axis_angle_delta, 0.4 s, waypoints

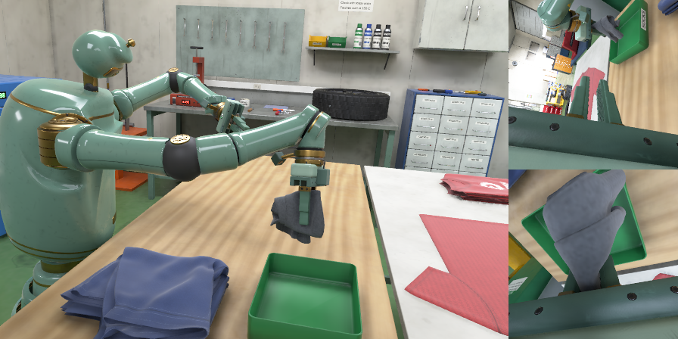R 637 -410 182, -5 -27 -96, 57 78 -25, 15. L 549 -21 303, 34 -91 -24, -28 15 -95, 12. Base. Camera 368 -1188 525, 18 94 -28, 98 -17 5

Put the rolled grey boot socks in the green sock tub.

right position: -0.2 -12.2 -9.0; rotation: -0.61 0.02 0.79 15.6; gripper: 1.2
left position: 0.0 0.0 0.0; gripper: 1.3
base: 0.0 0.0 0.0
